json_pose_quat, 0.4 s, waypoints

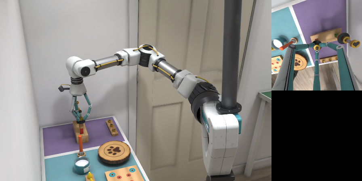R 648 -339 938, 0 1 -100, -42 -91 -1, 18, tips 0 -14 198, 12 9 199, -15 8 200. Base. Camera 348 857 1664, 1 -91 -42, -100 -2 2
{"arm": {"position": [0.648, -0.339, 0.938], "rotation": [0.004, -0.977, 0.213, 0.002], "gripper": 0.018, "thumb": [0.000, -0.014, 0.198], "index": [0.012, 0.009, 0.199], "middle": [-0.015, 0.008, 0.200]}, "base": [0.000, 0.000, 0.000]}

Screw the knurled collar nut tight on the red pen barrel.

{"arm": {"position": [0.648, -0.338, 0.939], "rotation": [0.006, -0.969, 0.246, -0.001], "gripper": 0.020, "thumb": [0.000, -0.015, 0.199], "index": [0.013, 0.009, 0.199], "middle": [-0.016, 0.009, 0.200]}}
